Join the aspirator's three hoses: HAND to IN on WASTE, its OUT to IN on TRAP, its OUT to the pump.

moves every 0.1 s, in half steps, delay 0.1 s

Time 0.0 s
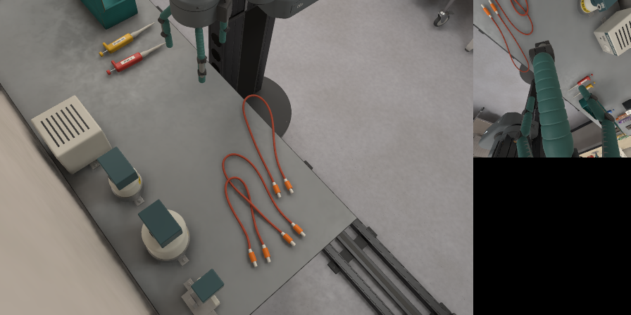C565 R487676397500600501423501437128e517594447

hold
B505500500
B517500500
B532500500
B544500500
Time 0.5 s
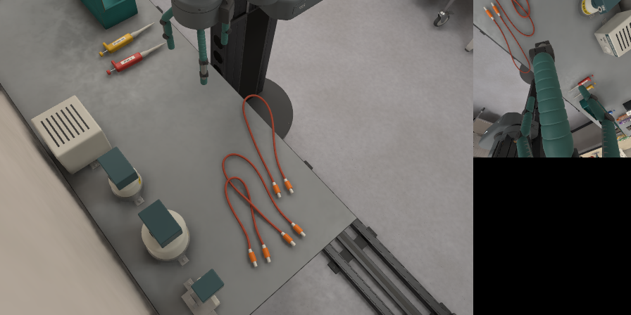C565 R490676395501600500423501437128e519594445

B553500500
B555500500
B551500500
B541500499
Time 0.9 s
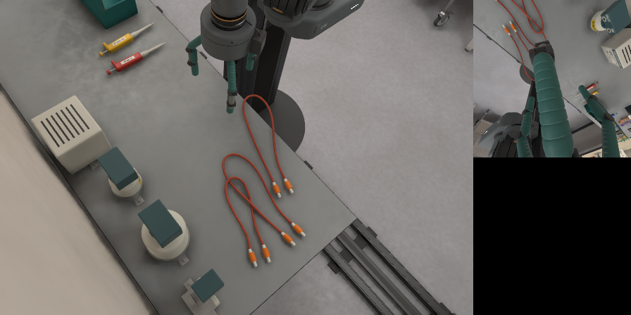C565 R505677376500600501423501437128e533594428

B529500499
B513500500
hold
hold
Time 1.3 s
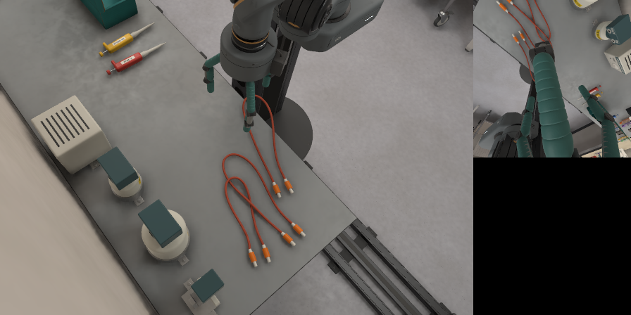C565 R512677367500600501423501437128e542594417

hold
hold
hold
hold
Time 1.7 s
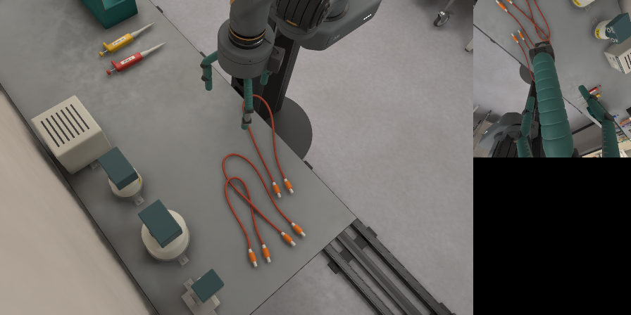C565 R511677368500600501423501437128e541594418

hold
R496516492499504502460
R494534481498510506460
R489554471497516509460
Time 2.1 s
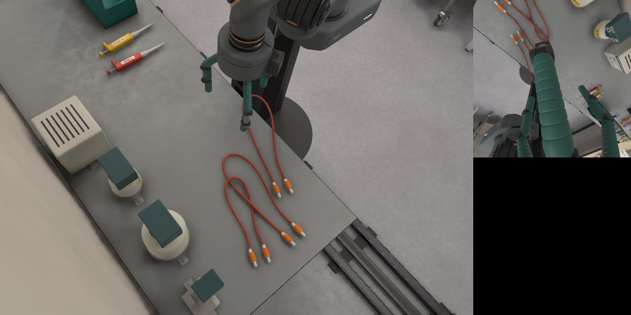C565 R511679367499600501421500438126e541594417

R487566464496522511460
R490568462493524513460
R492568461489524513460
R492566461485524512460
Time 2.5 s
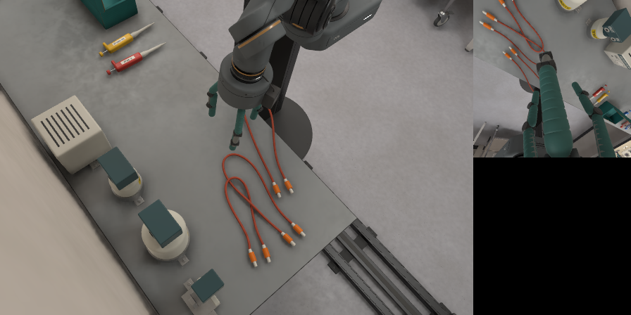C565 R508693360491600498413491452093e542596410

R494562462484526509460
R496558463483526507460
R498556463481526506461
R501554462479526505500
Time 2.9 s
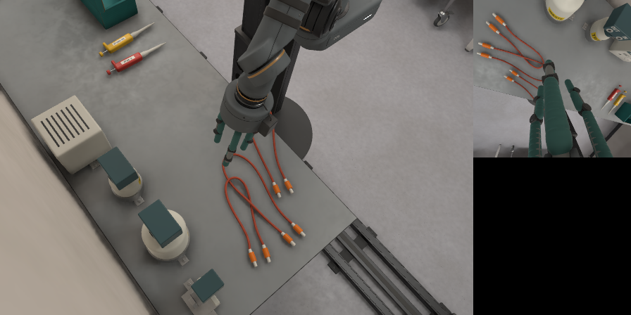C565 R507707351484598490406481471057e542598402

R501550460478526503500
R503546461477524500500
R505542462475524498500
R506538460474524495500
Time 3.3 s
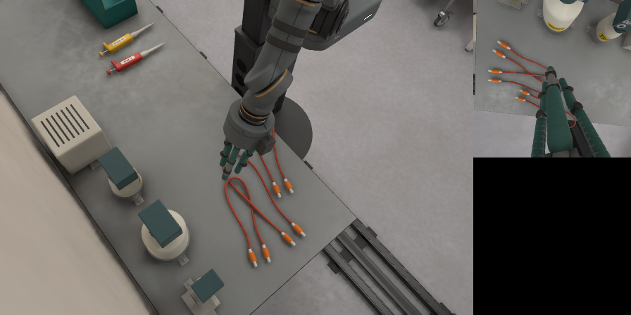C565 R508718343479595477403477493032e542602394

R508536458473524493500
R508532458474522491500
R508528458472522488500
R508524458471522486500
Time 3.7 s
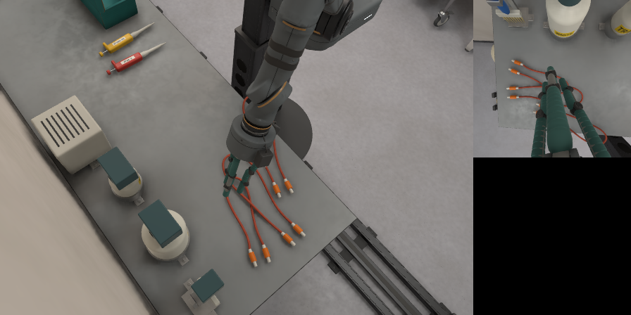C565 R510726334480591463402484515032e540607388

R512522460472520482500
R517520459473518480500
R517516459474516478500
R516512461473514474500
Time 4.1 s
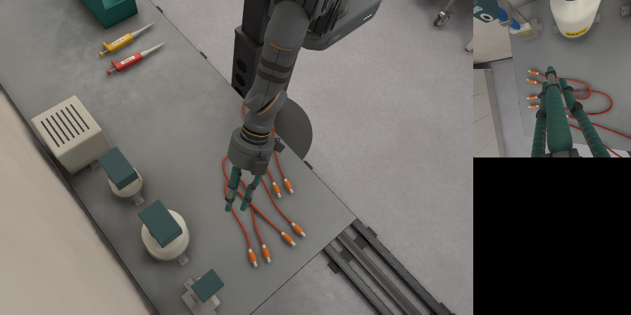C565 R513731325485584449405502531032e534612382

R513510462474514472500
R512508466476512470500
R514506467478510471500
R511504470479510469500
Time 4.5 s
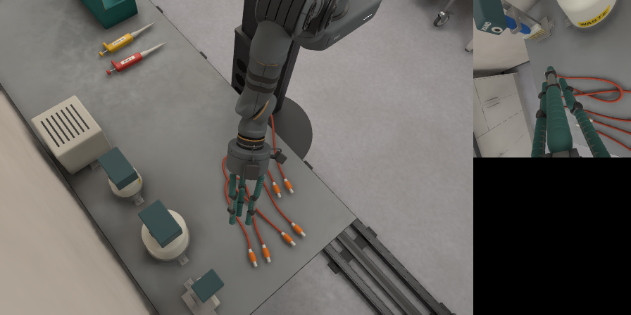C565 R516733317495576435412527539032e527618379

R510502472480508467500
R508500477482506466500
R507500481482506466500
R505498485485506465500
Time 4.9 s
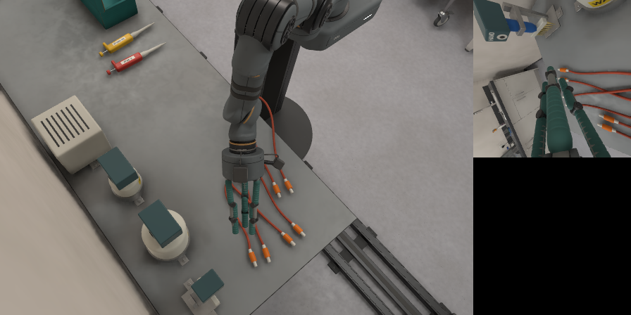C565 R518733311508566425425553539032e519625377

R504498489487504464500
R502498494487500464500
R500498500489500464500
R495500507492498463500
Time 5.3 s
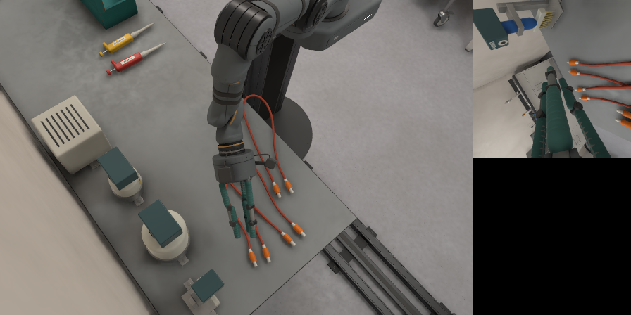C565 R519733309523554419443575534032e510633378

R493500513492496461500
R488500521494496462500
R487502530498494463500
R487504531500492470500
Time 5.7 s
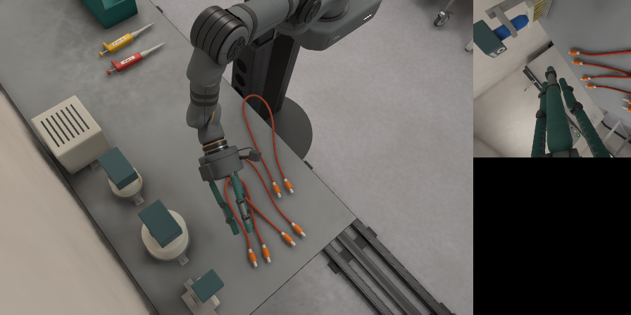C565 R518733312538542418466589530032e499642382

R487506531502494475500
R491506525502496484500
R494504517501496490500
R497502508
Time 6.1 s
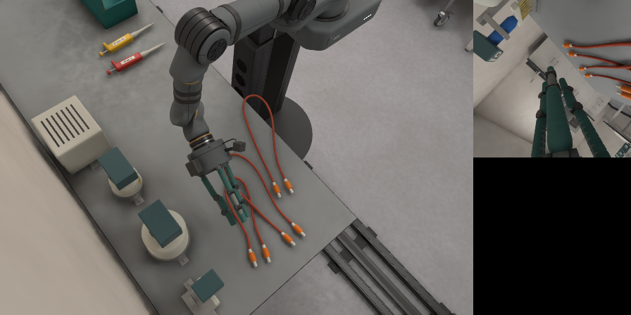C565 R515734318548536420480593530032e490649388

R499502502501500498500
R500500500
hold
hold
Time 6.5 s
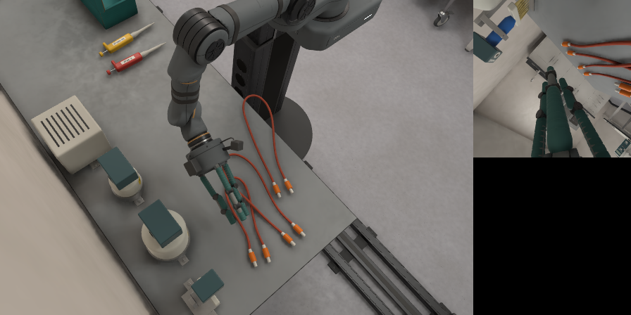C565 R515734319549535421482594530032e489651388

hold
R503518492
R508538484
R511560474
R513572470
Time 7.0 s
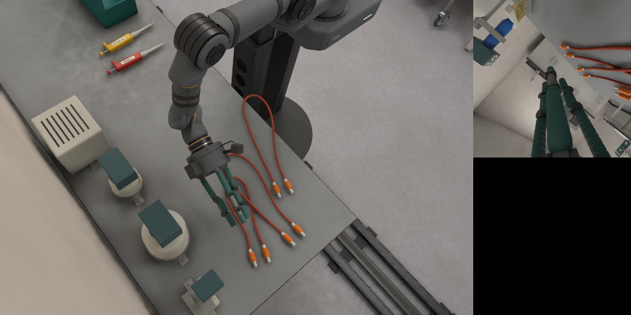C565 R516738318550535421481594530032e490655387

R514566473
R509548480
R507532487
R503520492
